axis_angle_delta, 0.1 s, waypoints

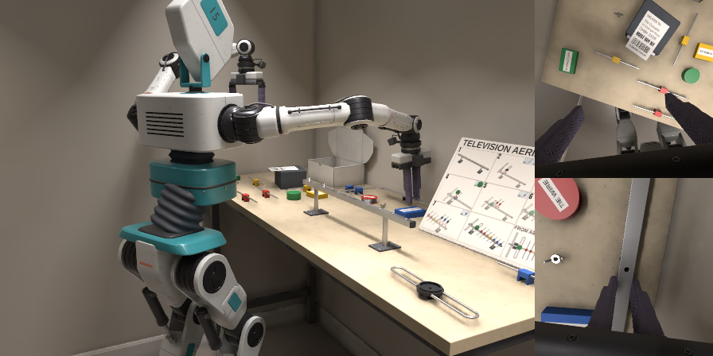R 552 -548 29, 10 -5 -99, 86 -50 11, 21. L 433 88 300, 0 0 -100, 0 -100 0, 128. Base. Camera -1030 -1128 452, 78 60 -21, 61 -80 -1

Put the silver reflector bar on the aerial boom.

right position: -2.5 3.2 5.0; rotation: 0.00 0.12 0.99 11.0; gripper: 0.0
left position: 0.0 0.0 0.0
base: 0.0 0.0 0.0
